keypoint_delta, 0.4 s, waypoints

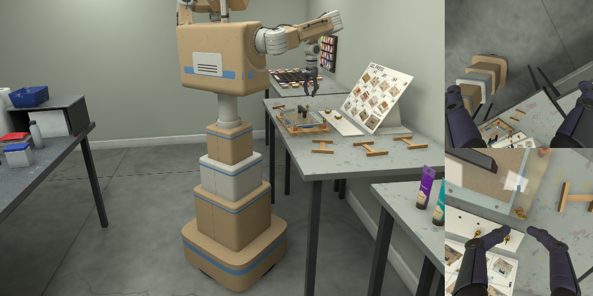R 454 460 1739, 0 100 0, -39 0 92, 28, tips 0 -23 146, 0 22 147. L -46 281 2169, 0 100 0, 54 0 84, 126, tips 0 101 127, 0 -103 129. Base. Camera 1412, -2 40 92, 100 6 0

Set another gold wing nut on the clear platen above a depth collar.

R544498502476500492523501508t500499500i500500500 L500501500501500500501499500t500501499i500500500 B500500500
